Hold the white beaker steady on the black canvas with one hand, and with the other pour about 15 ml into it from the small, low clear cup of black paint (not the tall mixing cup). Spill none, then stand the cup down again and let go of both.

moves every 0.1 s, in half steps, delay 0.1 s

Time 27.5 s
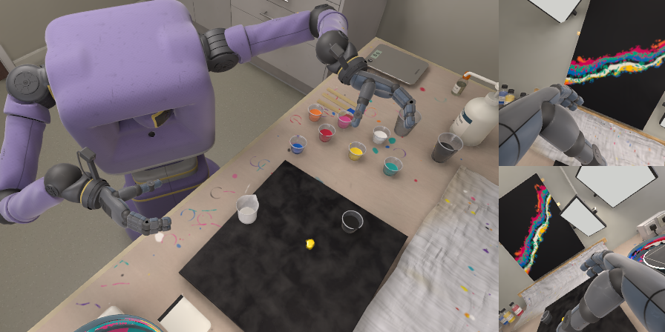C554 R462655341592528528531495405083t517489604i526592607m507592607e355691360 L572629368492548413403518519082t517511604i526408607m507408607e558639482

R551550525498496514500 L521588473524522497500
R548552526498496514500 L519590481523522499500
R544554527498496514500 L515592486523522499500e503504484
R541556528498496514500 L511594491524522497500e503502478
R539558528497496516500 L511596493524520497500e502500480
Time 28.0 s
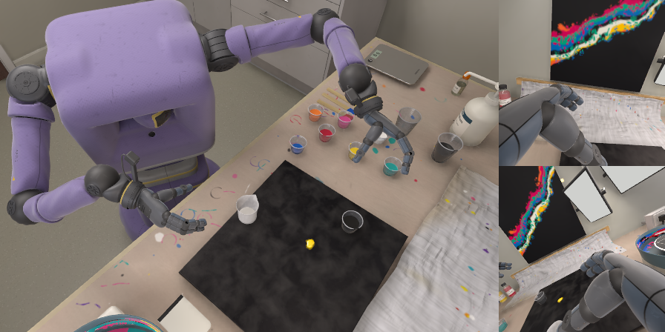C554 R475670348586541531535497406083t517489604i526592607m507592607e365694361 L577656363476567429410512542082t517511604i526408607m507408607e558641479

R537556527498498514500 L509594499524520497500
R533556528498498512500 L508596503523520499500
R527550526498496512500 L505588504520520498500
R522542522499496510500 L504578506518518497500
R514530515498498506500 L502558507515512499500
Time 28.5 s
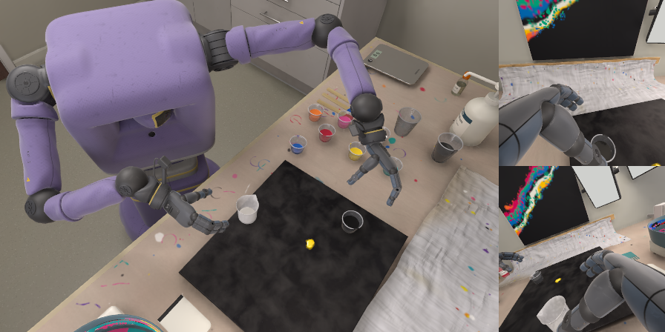C554 R484685354579551533538500408083t517489604i526592607m507592607e372697364 L580682363466579450420503559082t517511604i526408607m507408607e559641473

R507518511499500504500 L500538506511508499500
R502508507 L496518505
R501502503499500502500 L497504503
hold
hold
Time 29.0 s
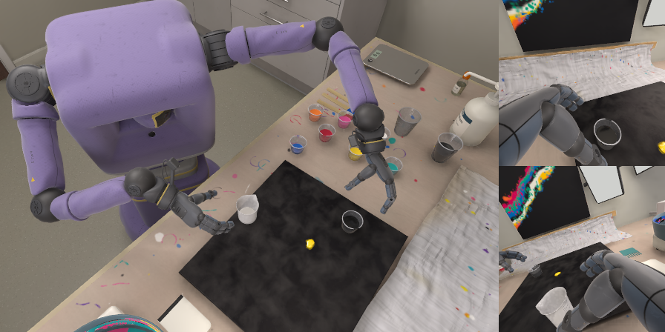C554 R486689356578553532538500408083t517489604i526592607m507592607e373697364 L580689364464582455422500562082t517511604i526408607m507408607e559641472

hold
hold
R496496501
R495494503 L495492503
R495494503 L493492502
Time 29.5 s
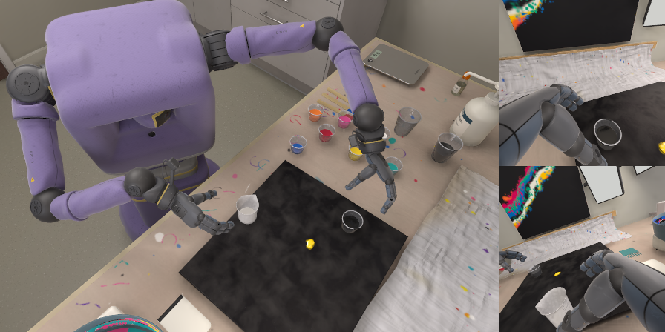C554 R485688356578553532538500408083t517489604i526592607m507592607e373697364 L580688364464582455422500562082t517511604i526408607m507408607e559641472

L495494503
hold
R497496501
hold
R501500503 L496498501
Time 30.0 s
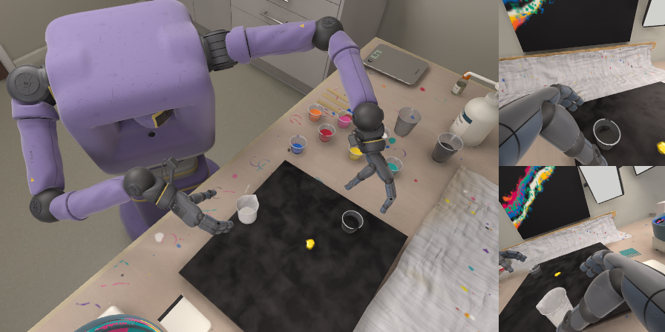C554 R485688356578553532538500408083t517489604i526592607m507592607e373697364 L580688364464582455422500562082t517511604i526408607m507408607e559641472

R506506506t500501500i500499500m500499500 L492504497t500499500i500501500m500501500
R516514509t500504501i500495500m500495500 L488516492t500496501i500505500m500505500
R525522513 L484526484501502498500
R534530518t500504501i500499500m500499500e532520523 L481536481t500494501i500505500m500505500
R540536520t500507502i500498501m500499501 L478540478i500505500m500505500
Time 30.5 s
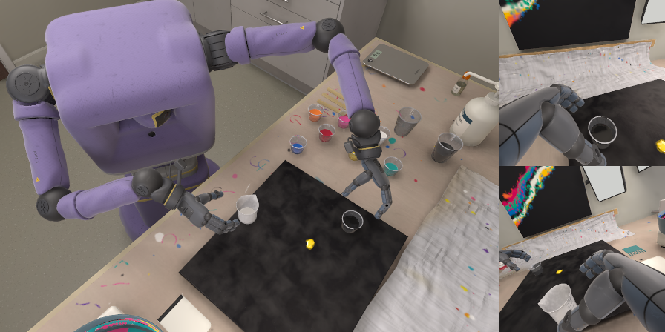C554 R491693358578553533538500408079t517493605i526588607m507588607e378700368 L577694361464582455422500563078t517506605i526413607m507413607e559640467

R540532520t500502501i500499500m500499500 L480538479t500494501i500502500m500501500
R534528518t500505501i500496500m500498500 L481532481t500499500
R525520514m500498500 L484524486t500496500i500503500m500501500
R520512511m500499500 L488516492t500501500i500501500m500501500
R513506506t500500499i500496500m500496500 L491510495t500497500i500504500m500502500
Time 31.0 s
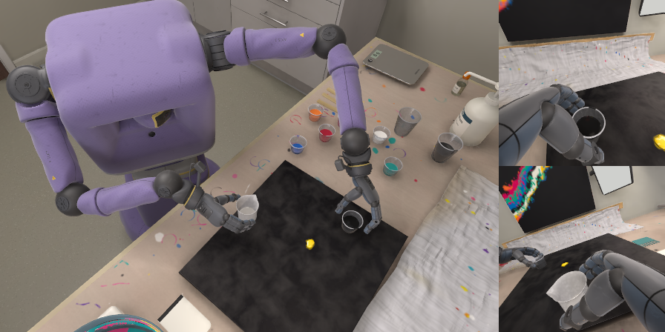C554 R500701362578553532538500408070t517499607i526585607m507585607e385703372 L573703356464582455422500563069t517501606i526416607m507416607e558640459

R504504506t500500499i500496500m500496500 Lt500496500i500505500m500505500
R499500502t500501499i500496500m500496500 L496498501t500496500
R499498502t500503500i500496500m500496500 Lt500497500i500505500m500505500
Rt500504500i500496500m500496500 Lt500497500i500505500m500505500
Rt500504500i500496500m500496500 Lt500497500i500505500m500505500
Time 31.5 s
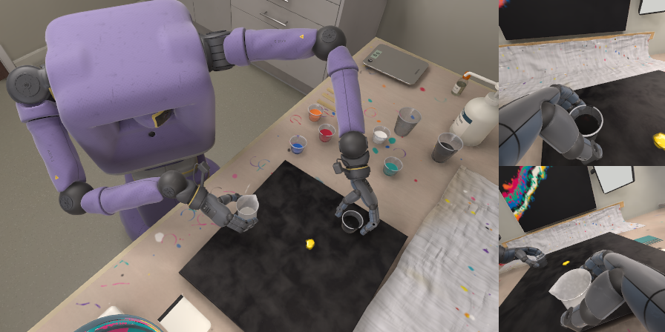C554 R501702363578553532538500408062t517502606i526579607m507579607e386703373 L573704355464582455422500563058t517497606i526423607m507423607e558640458

Ri500496500m500496500 Lt500497500i500505500m500505500
Rt500503500i500496500m500496500 Lt500497500i500505500m500505500
Rt500504500i500495500m500495500 Lt500497500i500505500m500505500
Ri500495500m500495500 Lt500497500i500505500m500505500
Rt500503500i500495500m500495500 Lt500497500i500505500m500505500
